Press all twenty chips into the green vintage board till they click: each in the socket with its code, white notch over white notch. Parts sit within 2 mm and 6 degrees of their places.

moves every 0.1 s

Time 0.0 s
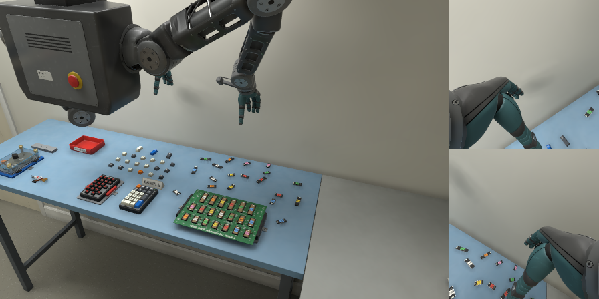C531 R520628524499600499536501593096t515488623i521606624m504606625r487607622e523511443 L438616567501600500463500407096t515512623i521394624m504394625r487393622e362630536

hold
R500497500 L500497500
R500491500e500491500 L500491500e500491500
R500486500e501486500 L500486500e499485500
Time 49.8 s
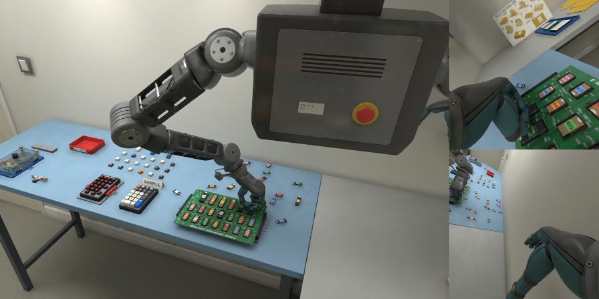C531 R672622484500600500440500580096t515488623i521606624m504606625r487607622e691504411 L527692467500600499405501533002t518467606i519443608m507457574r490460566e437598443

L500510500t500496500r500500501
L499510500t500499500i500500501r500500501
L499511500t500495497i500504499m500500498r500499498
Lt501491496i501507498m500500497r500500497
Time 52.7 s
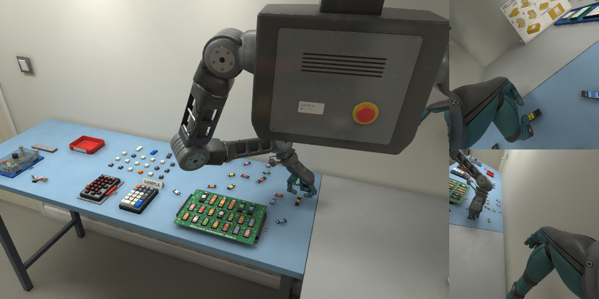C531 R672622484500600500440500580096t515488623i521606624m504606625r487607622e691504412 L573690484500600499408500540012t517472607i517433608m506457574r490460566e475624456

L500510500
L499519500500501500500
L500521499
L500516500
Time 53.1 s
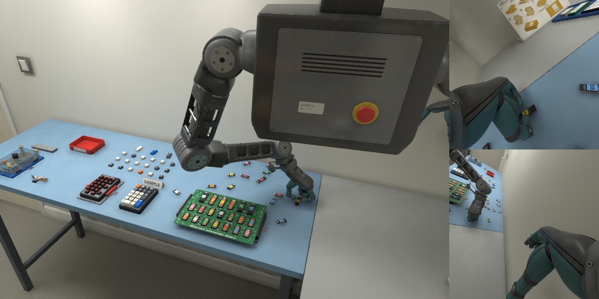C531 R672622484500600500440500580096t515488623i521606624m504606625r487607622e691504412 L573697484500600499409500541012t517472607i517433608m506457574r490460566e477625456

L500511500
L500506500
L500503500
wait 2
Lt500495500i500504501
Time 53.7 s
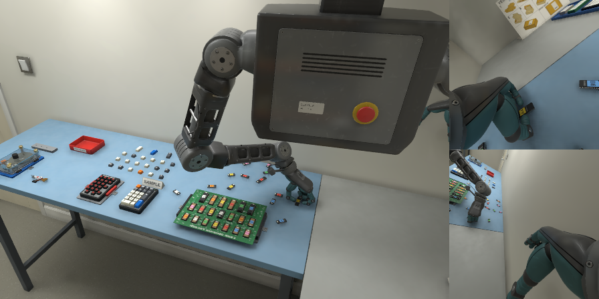C531 R672622484500600500440500580096t515488623i521606624m504606625r487607622e691504412 L573699484500600499409501541012t517472606i517434607m506457574r490460566e478625456

hold
Li500505500
Li500505500
Lt500499500i500505500
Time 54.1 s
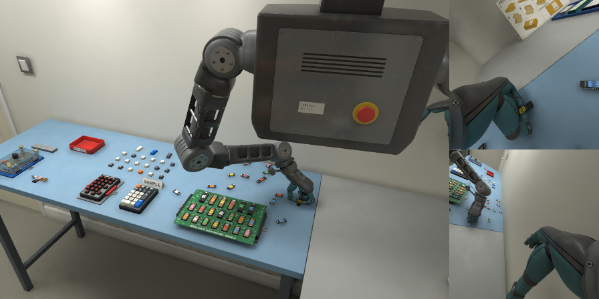C531 R672622484500600500440500580096t515488623i521606624m504606625r487607622e691504412 L574699484501600499409501541005t517467606i518437608m506457574r490460566e478625456

Lt500502500i500501500
Lt500500499i500502499m500500499r500500499
Li501503499m500500497r500500497
L498498501t501498499
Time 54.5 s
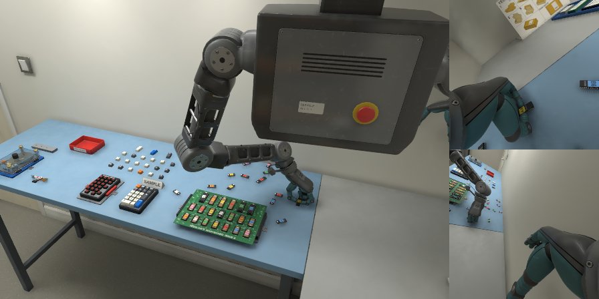C531 R672622484500600500440500580096t515488623i521606624m504606625r487607622e691504412 L573699484500600499409501541005t517468606i518439607m506457573r490460565e478625456

L499490500m500500497r500500497
L494481500t500497499i500503499m500500497r500500497
L484475498m500500497
L466475497500499500500m500500497r500499497e465488490
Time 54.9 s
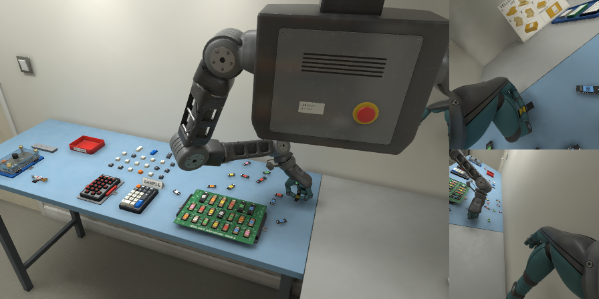C531 R673622484500600500440500580096t515488623i521606624m504606625r487607622e691504412 L570692484500600500409500541004t518467606i518440607m506457569r490460561e473623456

L449480494500498500500m500499498
L437488493500498500500
L433495493500498500500
L434500493500498500500
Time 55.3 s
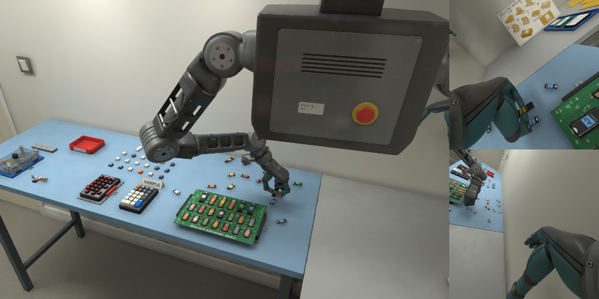C531 R672622484500600500440500580096t515488623i521606624m504606625r487607622e691504411 L546687481500600500408500538004t517467606i518440607m506456567r490459559e451612450

L435501493500498500500
L435502494500498500500e460454494
L434504494500498500500e465453496
L440506493
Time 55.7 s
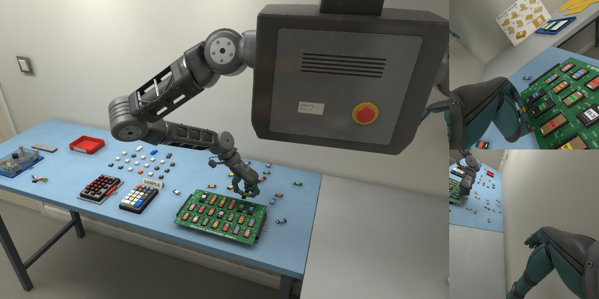C531 R672622484500600500440500580096t515488623i521606624m504606625r487607622e691504411 L518687478501600500406501535004t517467606i518440608m506456567r490459559e433592448

L451506495500499500500
L466505497500499500500
L479504498
L490502499
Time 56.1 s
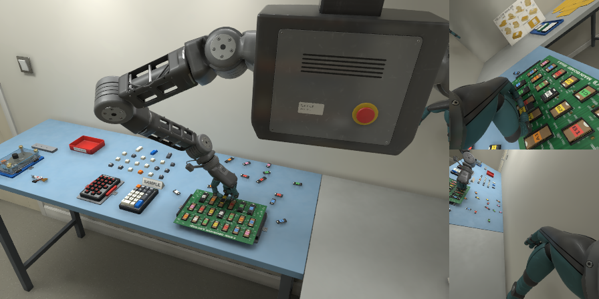C531 R672622484500600500440500580096t515488623i521606624m504606625r487607622e691504411 L502690476501600500406501534004t517467606i518440608m506456567r490459559e427581449

L496501500
hold
hold
hold
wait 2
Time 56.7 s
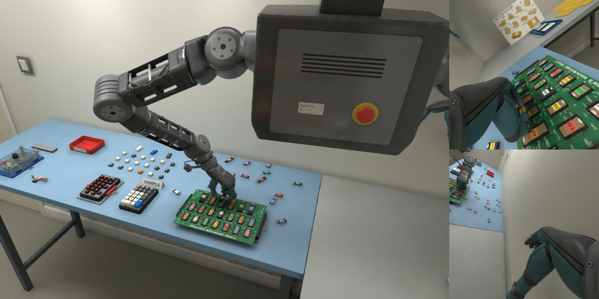C531 R672622484500600500440500580096t515488623i521606624m504606625r487607622e691504411 L501690476501600500406501534004t517467606i518440608m506456567r490459559e427581449

L500504500
L500508500
L500508500
L500505501t500498500i500502500
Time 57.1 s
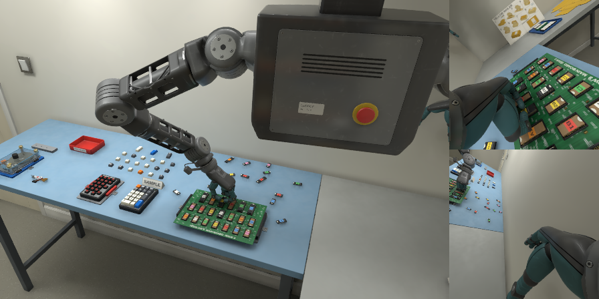C531 R672622484500600500440500580096t515488623i521606624m504606625r487607622e691504411 L501692476501600500406501534001t517465605i519442606m506456567r490459559e428583448

L499504501i500502500
L499503500t500501501i500499501m500501508r500501507
L500500500t500500501i500502500m500501505r500501505
Lm500500501r500500501
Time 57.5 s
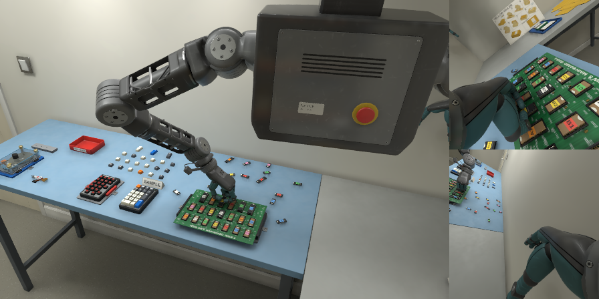C531 R672622484500600500440500580096t515488623i521606624m504606625r487607622e691504411 L501693477501600500406501534000t518464605i518442607m506457572r490460564e428583448

Lt500499500m500500497r500500497
Lt500498500i500503499m500500497r500500497
Lm500500497r500499497
Lm500500498r500499498
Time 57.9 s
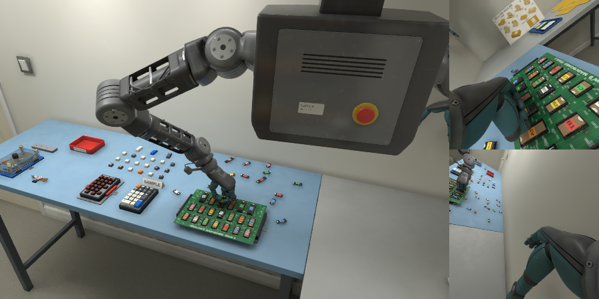C531 R672622484500600500440500580096t515488623i521606624m504606625r487607622e691504411 L501693477501600500406501534000t517463605i518443607m506457568r490459560e428583448

Lt500500501i500501499m500499500r500500499
Lt500504502i500497500m500500502r500501503
L500498500t500507502i499493500m500502504r500501506
L500494500t500508503i499493501m500502504
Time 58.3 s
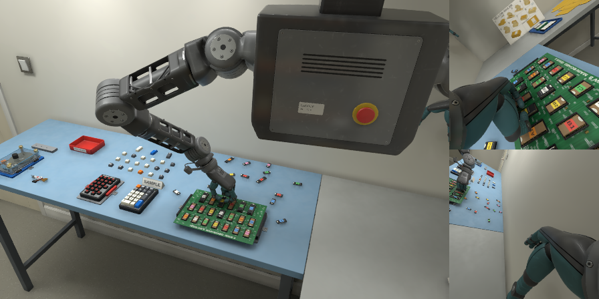C531 R672622484500600500440500580096t515488623i521606624m504606625r487607622e691504411 L501691477501600500406501534006t517469607i518437608m506458571r490460565e428582448

L500494500t500507501m500501503
Lt500503500m500498503
Lt500501499i500499500r500500501
Lm500499501
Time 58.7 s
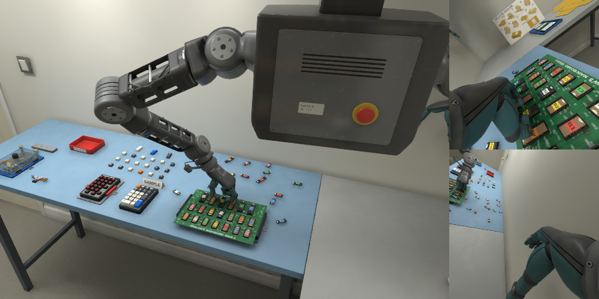C531 R672622484500600500440500580096t515488623i521606624m504606625r487607622e691504411 L501691477501600500406501534010t517471607i518435608m506457573r490460566e428582448

Lt500497500i500503500m500499501
L499500500t500495500i500505500
Li501505500
L499500500i501506500
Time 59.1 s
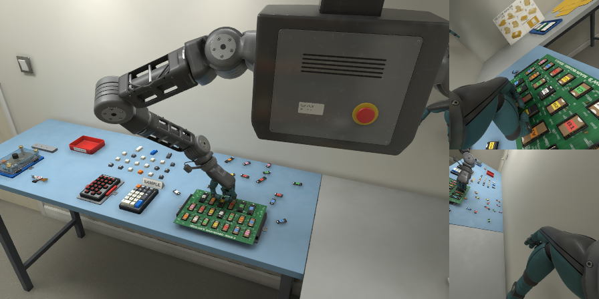C531 R672622484500600500440500580096t515488623i521606624m504606625r487607622e691504411 L501691477501600500406501534004t517467607i518440608m506456574r490460566e428582448

L499501500t500498500i501505500
L499502500
L500503500t500498500
L500505500t500497500
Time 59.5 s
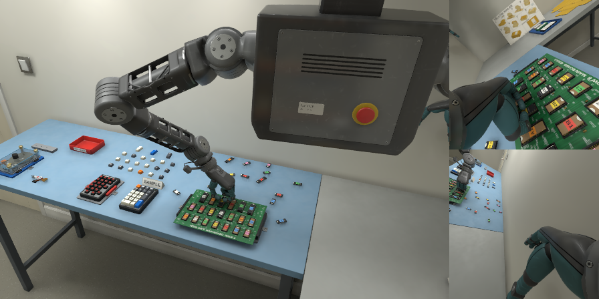C531 R672622484500600500440500580096t515488623i521606624m504606625r487607622e691504411 L501692477501600500406501534000t517465607i519444608m506456574r490460566e428582448

L500509500
L500511500t500501499i500502499
L499512499t501497498i501505498m500500498r500500498
L499512500t501493497i501509497m500500497r500500497
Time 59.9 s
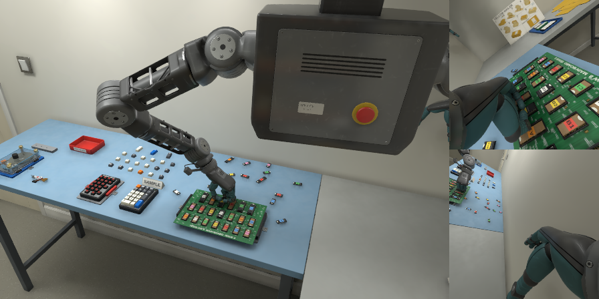C531 R672622485500600500440500580096t515488623i521606624m504606625r487607622e691504411 L501693477501600500406501534000t518463603i520445604m506456573r490460565e429584447

Lt501491497m500500497
Lt501493499m500500497r500500497
Lm500500497r500500497
hold
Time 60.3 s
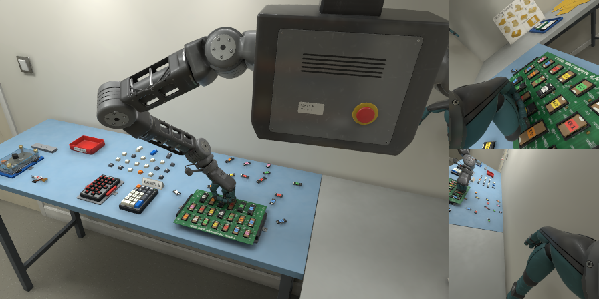C531 R672622484500600500440500580096t515488623i521606624m504606625r487607622e691504411 L502694477501600500406501534000t518460602i520448603m506456569r490460561e429585447

L496501500t500498501i500503501r500500499
L496490500500500501500t500505504i499495503m500500502r500500502
L497484505500495500500t500510504i498487504m500500505r500500505
L501482512500488500500t500511502i498486503m500500505
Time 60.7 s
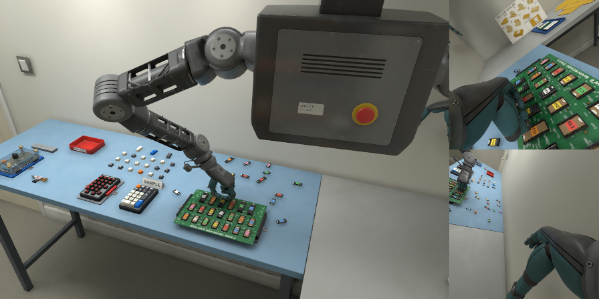C531 R672622484500600500440500580096t515488623i521606624m504606625r487607622e691504411 L501689478500600500404501529003t518466606i518440607m506456572r490460564e427581449

L503489523500478500500t500509501r500500503
L504495533500468500500
L503499539500462500500
L504500539500461499500e504512487
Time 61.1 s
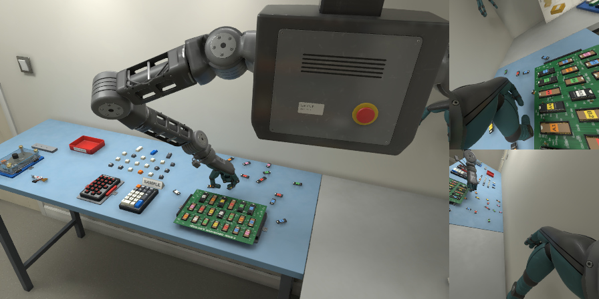C531 R672622484500600500440500580096t515488623i521606624m504606625r487607622e691504411 L502687492500600499402500482013t518473606i517434608m506456574r490460566e426579449

L505500539500461499500e511527469
L506500539500460500500e524543451
L504500540501459500500e540555442
L502501541501458501500
